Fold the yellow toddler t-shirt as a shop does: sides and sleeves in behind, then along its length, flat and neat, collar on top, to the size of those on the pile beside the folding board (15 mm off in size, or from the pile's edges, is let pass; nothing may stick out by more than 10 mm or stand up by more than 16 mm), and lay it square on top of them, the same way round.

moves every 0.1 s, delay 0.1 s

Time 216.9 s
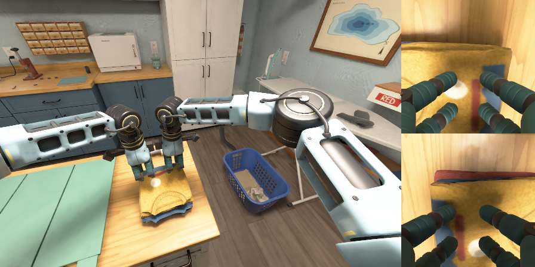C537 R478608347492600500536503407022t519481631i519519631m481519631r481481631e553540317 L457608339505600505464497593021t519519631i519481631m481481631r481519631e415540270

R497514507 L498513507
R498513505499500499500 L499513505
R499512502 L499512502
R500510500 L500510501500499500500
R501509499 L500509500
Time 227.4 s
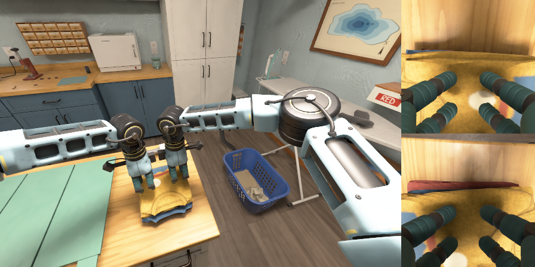C537 R483612340498600498536499407022t519481631i519519631m481519632r481481631e555540317 L459612330502600500464501593021t519519631i519481631m481481632r481519631e414539269

R499507503 L499508502
R500508500 L500508500
R500509499 L500508499
R500509499 L500509499
R500509499 L500509499
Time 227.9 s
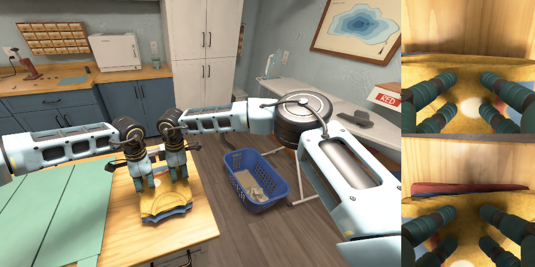C537 R483615341499600499536499407022t519481631i519519631m481519632r481481631e554542317 L458616332502600500464500593021t519519631i519481631m481481632r481519631e415541270

R500508500 L500509500
R500508499 L500507500
R501506499 L500506499
R501505499
hold
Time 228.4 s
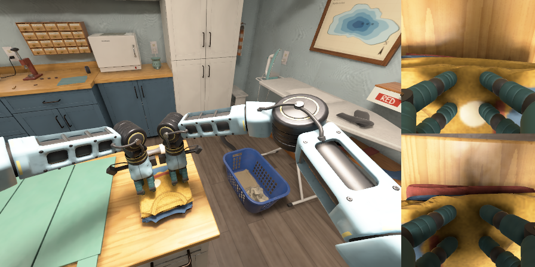C537 R483619342499600499536499407022t519481631i519519631m481519631r481481631e553544317 L458619332502600500464500593021t519519631i519481631m481481632r481519631e415543271

hold
Lm500500499
Lt500501499i500499499
Rm500501500
hold
Li500499500
Lt500499500i500503499m500503499r500496499
Rm500501499 Lt500494499i500510497m500510497r500490497
Lt500490497i500516494m500516494r500483494
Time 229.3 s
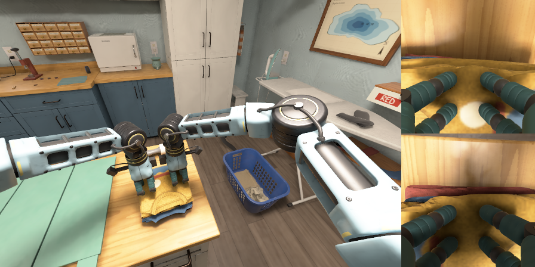C537 R483620342499600499536500407022t519481631i519519631m481519631r481481631e553544318 L458619332502600500464500593021t519519630i519481630m481481630r481519631e415543271

Lt500490496i500516494m500516494r500484493
Rm500501500 Lt500494499i500508498m500508498r500491497
Lt500499501i500500502m500501501r500499501
Rm500501501 L501500499t500502502i500496503m500498502r500502502
Lm500498502r500502502
Lt500502501i500496502m500498502r500502502
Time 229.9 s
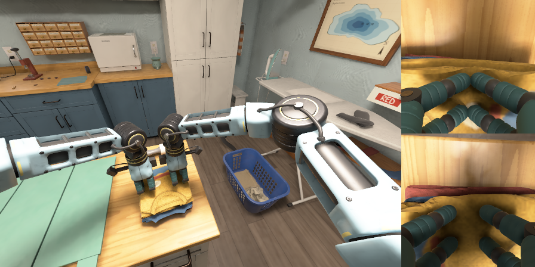C537 R483620342499600499536500407022t519481631i519519631m481519630r481481631e553544318 L458620332502600500464500593001t519510629i519493628m481492628r481507628e415543271

Rm500500501 Lt500502501m500497502r500503502
R500500499 Li500497501
Li500497501m500497501r500503501
Lt500501501
Li500498501r500503501
Rt499499500 Lt500501501m500498501
hold
Ri500500501r500499501 Li500499501
hold
Rt501500500
Rt501494499i500507500m500507500r500493500 Lr500502501
R500498499t501493500i500508500m500508500r500492500 L500498499t500503501i500496501m500496501r500505502
R500496499t500492500i500509500m500509500r500491500 L500496499t500508501i500490501m500491501r500511502
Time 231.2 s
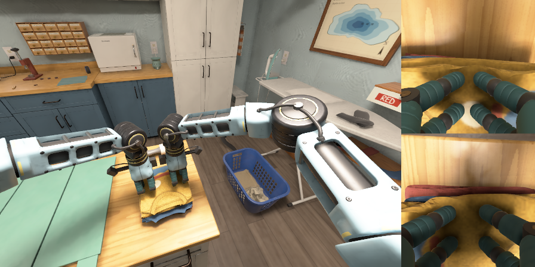C537 R483619342499600499536500407023t518480631i519519632m481520631r481480632e553544318 L458620332502600500464500593007t519513631i519489630m481489630r481510630e415543271

R500494499i500507500m500507500r500493500 L500494499t500512500i500487501m500487501r500514501
R501492499t500499500i500504500 L500493499t500511499i500488500m500488500r500513500
R501491499i500498499m500499499r500500499 L500491499t500509500r500511500
R501490499t500506499i500489498m500490498r500510498 L500490499t500503500m500497500
R500490499t500510497i500481495m500482495r500519495 L500489499i500499500m500499500r500502500
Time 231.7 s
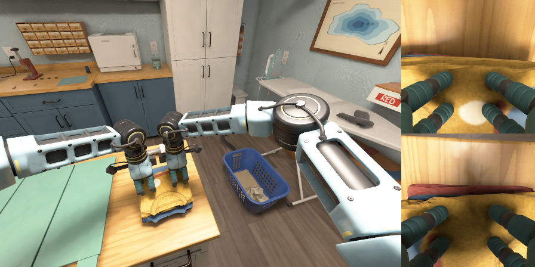C537 R483617342499600499536499407039t519473631i519528631m481528631r481472631e554543317 L458618332502600500464500593033t519525631i519476631m481476631r481524631e415542271

R500489499t500513496i500479493m500479493r500522493 L500489499t500499500r500499500
R501488499t500497501i500505501m500504501r500496501 L500489499t500497499i500504499m500504499r500495499
R501487500i500512503 L499488498t500499500i500500501m500499500r500498500
R503487500e500492498 L498487498i500499500m500499500
R504486500m500507502 L497485498
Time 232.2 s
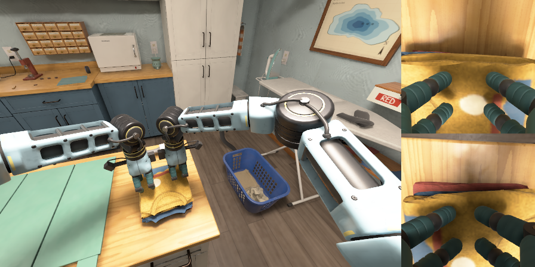C537 R483613342498600499536500407023t519478630i519517629m481518629r481482629e554541317 L458613332502600500464500593032t519525631i519477631m481476631r481524631e415540270

R506484500 L495484497500500501500i500499500m500499500
R507483501500500499500 L494483497
R508482501 L493483496
R508482502 L492482496
R509481502501500499500 L491481496499500501500
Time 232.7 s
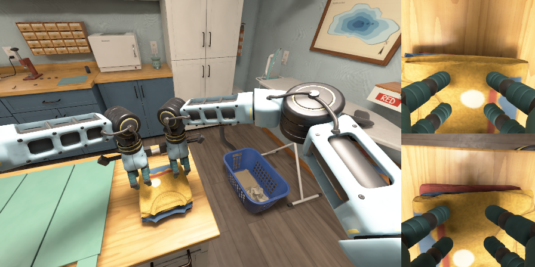C537 R485607342499600499536499407033t519475631i519524631m481524631r481476631e556537316 L456607331501600500464500593034t519525631i519475631m481475631r481525631e413538268

R509481502 L491481496
R507486501 L494485497
hold
hold
hold
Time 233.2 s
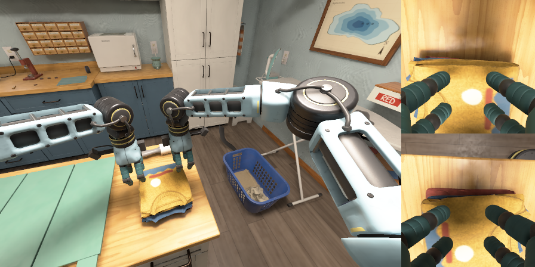C537 R488601344500600500536500407033t519475631i519524631m481524631r481476631e559535316 L453601330500600500464500593034t519525631i519475631m481475631r481525631e412535266

hold
R500499499
R500499500t500504500i500496500m500495500r500504500 L500500499t500495500i500505500m500505500r500495500
R496500502 L501501504
R493502506500501500500t500504500i500496500 L501502509501501500500t500495500i500505500r500495500
R490503508499501501500t500504500i500496500m500495500r500504500 L502503513t500495500i500505500m500505500r500495500
